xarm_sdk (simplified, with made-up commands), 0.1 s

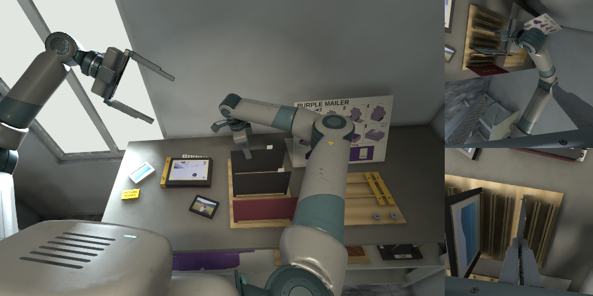R 657 -282 140, -8 -23 -97, 99 -10 -5, 4. L 598 -7 510, -25 -80 -55, 35 -60 72, 126. Base. Camera 19 -142 907, 67 -3 -74, -12 -99 -6
right.set_servo_cartesian([657.0, -281.7, 140.1, -176.8, 13.7, 84.8])
right.set_gripper_position(24)
left.set_servo_cartesian([598.2, -7.2, 510.2, 127.3, 25.3, 1.0])
left.set_gripper_position(836)
base.move(0.0, 0.0, 0.0)

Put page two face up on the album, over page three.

right.set_servo_cartesian([660.7, -276.7, 184.2, -176.3, 13.7, 85.0])
right.set_gripper_position(0)
left.set_servo_cartesian([608.0, -31.6, 484.4, 126.5, 25.2, -0.2])
base.move(-0.1, -0.1, 0.0)
